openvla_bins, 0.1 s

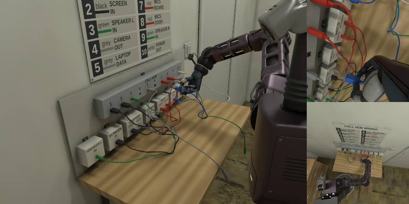R 114 -51 1002, -81 44 -38, 17 80 57, 2, tips 13 28 91, 15 48 93, 6 38 53, -8 36 47, -18 35 43. Base. Camera 1422, -5 -92 -40

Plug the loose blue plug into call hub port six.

120 124 133 118 129 133 0 128 128 128 128 128 128 128 128 128 128 128 128 128 128 128 128 128 128
